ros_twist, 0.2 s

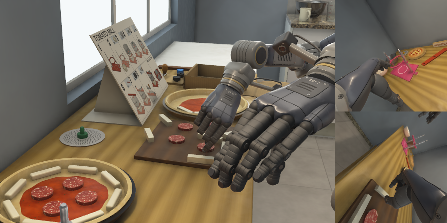R 505 75 921, 42 5 -91, -11 99 0, 15, tips 15 26 124, 15 67 125, 7 44 74, -10 41 66, -22 39 60. L 355 486 1085, 28 29 -91, -44 -81 -39, 96, tips 15 12 123, 21 -106 124, 4 -106 125, -13 -107 122, -28 -104 102. Base. Camera 304 924 1322, 31 -88 -35, -94 -34 2

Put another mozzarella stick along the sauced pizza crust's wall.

right_twist: {linear: {x: -0.003, y: 0.011, z: -0.006}, angular: {x: 0.00, y: 0.00, z: 0.00}}
right_gripper: {position: 0.015}
right_thumb: {thumb_x: 0.000, thumb_y: 0.000, thumb_z: 0.000}
right_index: {index_x: 0.000, index_y: 0.000, index_z: 0.000}
right_middle: {middle_x: 0.000, middle_y: 0.000, middle_z: 0.000}
right_ring: {ring_x: 0.000, ring_y: 0.000, ring_z: 0.000}
right_little: {little_x: 0.000, little_y: 0.000, little_z: 0.000}
left_twist: {linear: {x: 0.000, y: 0.000, z: 0.000}, angular: {x: 0.00, y: 0.00, z: 0.00}}
left_gripper: {position: 0.096}
left_thumb: {thumb_x: 0.000, thumb_y: 0.000, thumb_z: 0.000}
left_index: {index_x: 0.000, index_y: 0.000, index_z: 0.000}
left_middle: {middle_x: 0.000, middle_y: 0.000, middle_z: 0.000}
left_ring: {ring_x: 0.000, ring_y: 0.000, ring_z: 0.000}
left_little: {little_x: 0.000, little_y: 0.000, little_z: 0.000}
cmd_vel: {linear: {x: 0.000, y: 0.000}, angular: {z: 0.00}}
